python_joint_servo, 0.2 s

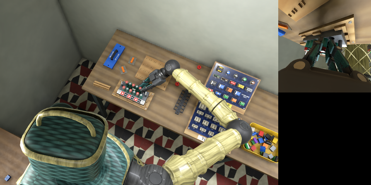R joints 62 41 95 100 112 69 98, 597 -20 878, -45 54 -71, -77 -64 0, 17. Torso joints 785. Base. Camera 64 -168 2269, 33 11 -94, 34 -94 1
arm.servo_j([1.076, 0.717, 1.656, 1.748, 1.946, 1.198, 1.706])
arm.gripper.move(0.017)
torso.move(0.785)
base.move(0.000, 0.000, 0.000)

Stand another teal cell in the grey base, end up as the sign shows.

arm.servo_j([1.078, 0.718, 1.652, 1.752, 1.938, 1.195, 1.711])
arm.gripper.move(0.027)
